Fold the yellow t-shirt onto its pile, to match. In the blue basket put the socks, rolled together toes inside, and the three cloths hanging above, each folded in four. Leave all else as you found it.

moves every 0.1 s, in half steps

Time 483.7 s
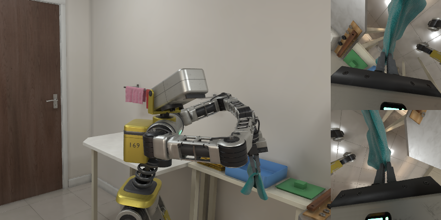C509 R604605539525597497596474487007e560566473 L609605571526597496404526513007e583548642

B543504586
B543504586
B543503586
B542503585
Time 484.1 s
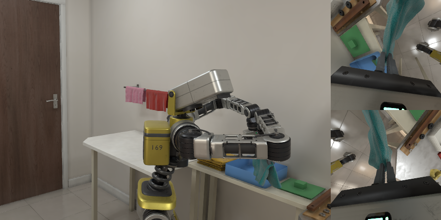C509 R627605567525597503596474512007e601566492 L623605600526597503404526488007e580548662

B541503584
B540503582
B540503579
B538503576
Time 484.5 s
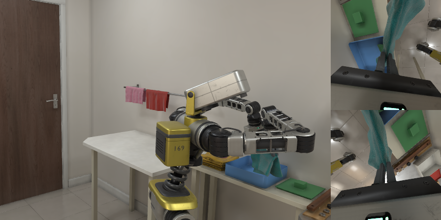C509 R641605598524597509590474534007e635566520 L629605629524597509410526465007e573548679

B536503573
B534502570
B533502565
B530501560
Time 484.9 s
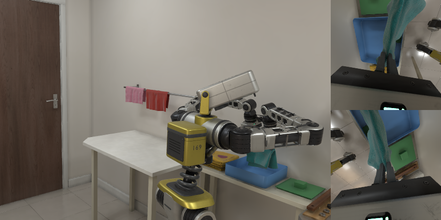C509 R647605627521597514582474552007e657566549 L629605654522597513419526448007e563548692

B527501554
B524501549
L498500500 B522501543
R500500498 B518501537
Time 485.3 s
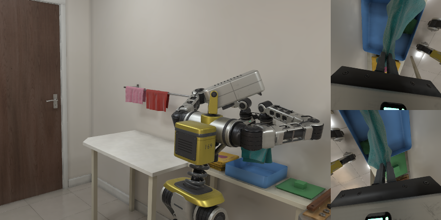C509 R647605646519597517573474563007e669566572 L626605671520597516427526437007e555548700

B515500530
B512500524
L500500500 B509500517
R502500498 L502500500 B505500510
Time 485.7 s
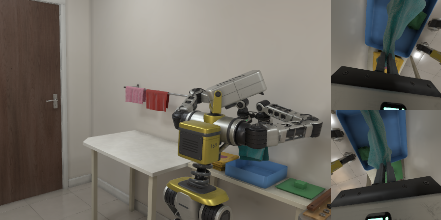C509 R647605655518597518569474568007e674566585 L624605679519597518431526432007e551548704

hold
hold
L498500500
hold
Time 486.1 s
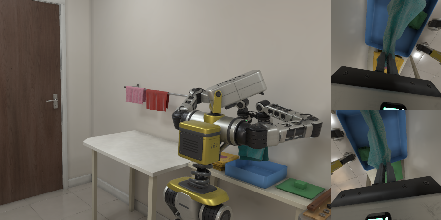C509 R647605655518597518569474568007e674566585 L624605679519597518431526432007e550548704

hold
hold
R500500500500500500500 L500500500500500500500
hold
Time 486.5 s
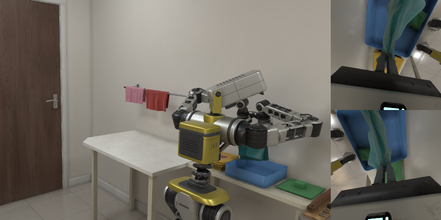C509 R647605656518597518569474567007e674566586 L624605679519597518431526432007e550548704

hold
hold
hold
hold
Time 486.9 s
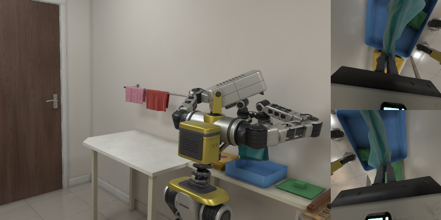C509 R647605656518597518569474567007e674566586 L624605679519597518431526432007e550548704

hold
hold
hold
R502502500 L502502502
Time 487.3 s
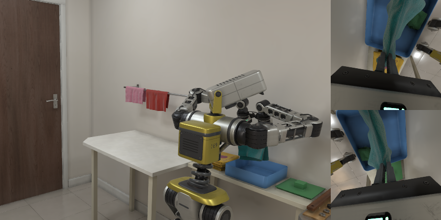C509 R647605656518597518569474567007e674566586 L624605679519597518431526432007e550548704

R510510505504500494500 L510510505504500494500
R519520509509500489500 L519520509511500491500
R529532516515498485500 L527532514515498485500
R535540521517498481500 L535540519519498481500
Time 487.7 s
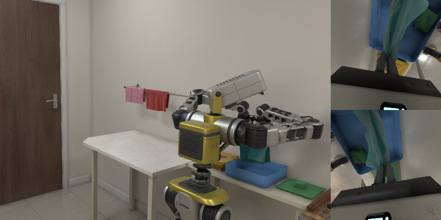C509 R651611658526593526566463565007e675568584 L628611681526593526434536435007e552550704

R537542521520500479500 L537542521522500478500
R535540519522500478500 L535540519522500478500
R531538518522500478500 L531538516520500477500
R529538518520500477500 L529538518520500477500
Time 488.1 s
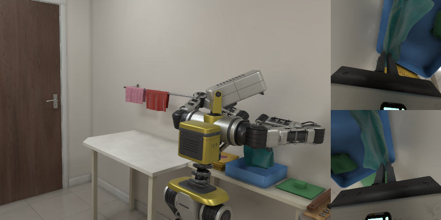C509 R658619663540583539559444558007e676574581 L636619685540583539441555441007e556554703

R527538516520500477500 L527536518522500478500
R525534514522498480500 L525534514522500480500e523518494
R519526511517498483500 L519526511517500483500
R512518507511500489500 L512518507511500487500
